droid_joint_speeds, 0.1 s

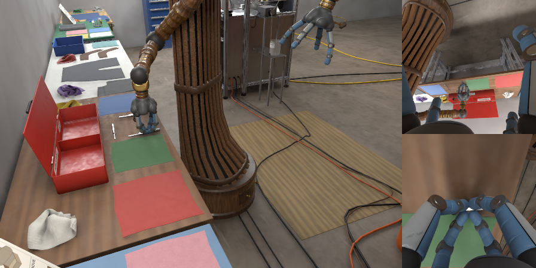R joints 7 -50 63 114 43 -87 -65, -77 -614 872, 0 0 -100, 100 7 0, 11, tips 0 -14 176, 15 -3 177, -3 16 177, -17 3 177. L joints -2 84 -82 79 101 -89 -111, 561 -263 1240, -29 -18 -94, 94 -22 -25, 195, tips 0 110 179, 146 0 157, 0 -110 179, -146 0 157. Torso joints 531. Base. Camera 795 -1609 1599, -43 75 -51, 88 48 -3

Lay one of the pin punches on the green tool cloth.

[-0.01, -0.02, 0.03, 0.05, 0.03, -0.05, 0.02, 1.00, 0.000, 0.011, -0.006, -0.013, 0.001, -0.012, 0.002, -0.014, -0.009, 0.013, -0.002, -0.006, 0.00, 0.00, 0.00, 0.00, 0.00, 0.00, 0.00, 0.00, 0.000, 0.000, 0.000, 0.000, 0.000, 0.000, 0.000, 0.000, 0.000, 0.000, 0.000, 0.000, 0.000, 0.000, 0.000, 0.00]
